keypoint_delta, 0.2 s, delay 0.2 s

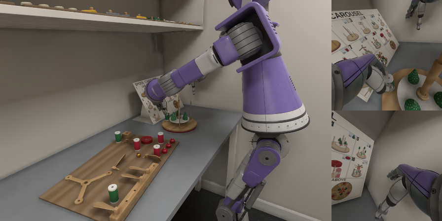R 184 329 1429, -5 91 42, -12 -42 90, 96, tips 15 -12 123, 21 106 124, 4 106 125, -13 107 122. L -14 429 1182, 39 92 7, 14 1 -99, 13, tips 15 -26 124, 15 -63 126, 7 -45 63, -10 -44 56. Base. Camera 501, -1 33 94, 100 4 0

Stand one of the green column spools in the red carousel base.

R500500500t500500500i500500500r500500500 L500503500500501496499500505t500504500i500497500m500500500r500500500 B500500500
